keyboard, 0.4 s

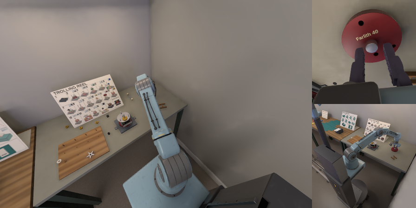R -102 672 784, 0 100 0, 88 0 47, 29. Base. Camera 1513, 0 70 71, 100 0 0

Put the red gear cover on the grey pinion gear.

> d1 f9 w1
